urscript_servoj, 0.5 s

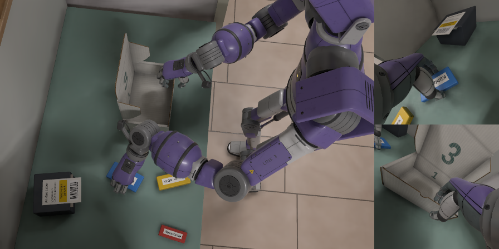R joints 24 13 -41 112 -8 -85 43, 404 -30 61, 0 0 -100, 100 0 0, 31, tips 15 24 124, 21 70 125, 4 70 125, -13 70 121. L joints 51 30 -52 73 11 -85 102, 536 289 15, 6 -3 -100, -40 -91 0, 54, tips 16 -12 124, 21 -81 125, 4 -81 125, -13 -81 122. Torso joints 520. Base. Camera 383 585 1354, -3 -35 -94, -100 -8 6
servoj([0.4107, 0.2206, -0.7239, 1.9615, -0.1378, -1.4865, 0.7537]) # right
rq_move(172) # right
set_thumb([0.015, 0.024, 0.124]) # right
set_index([0.021, 0.070, 0.125]) # right
set_middle([0.004, 0.070, 0.125]) # right
set_ring([-0.013, 0.070, 0.121]) # right
servoj([0.8888, 0.5258, -0.9079, 1.2664, 0.1836, -1.4804, 1.7795]) # left
rq_move(112) # left
set_thumb([0.016, -0.012, 0.124]) # left
set_index([0.021, -0.081, 0.125]) # left
set_middle([0.004, -0.081, 0.125]) # left
set_ring([-0.013, -0.081, 0.122]) # left
set_torso([0.520])
set_base([0.000, 0.000, 0.0000])

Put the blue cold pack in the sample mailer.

servoj([0.3665, 0.3909, -0.6053, 2.1990, 0.0121, -1.5040, 0.6464]) # right
set_index([0.021, 0.069, 0.125]) # right
set_ring([-0.013, 0.070, 0.122]) # right
servoj([0.8974, 0.6119, -0.8735, 1.4948, 0.2322, -1.6041, 1.7022]) # left
rq_move(152) # left
set_thumb([0.016, -0.026, 0.122]) # left
set_index([0.021, -0.071, 0.124]) # left
set_middle([0.004, -0.074, 0.124]) # left
set_ring([-0.013, -0.077, 0.122]) # left
